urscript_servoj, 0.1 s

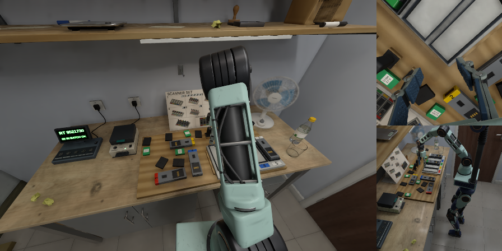R joints -14 36 -27 99 21 50 89, 536 -52 126, 0 1 -100, -93 36 1, 72. Torso joints 420. Base. Camera 4 130 703, 74 -4 -67, -5 -100 0
servoj([-0.2475, 0.6359, -0.4770, 1.7217, 0.3716, 0.8783, 1.5453])
rq_move(122)
set_torso([0.420])
set_base([0.000, 0.000, 0.0000])

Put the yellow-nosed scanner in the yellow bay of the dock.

servoj([-0.3107, 0.6521, -0.4313, 1.6880, 0.3441, 0.8817, 1.5145])
set_base([0.000, 0.000, -0.0001])
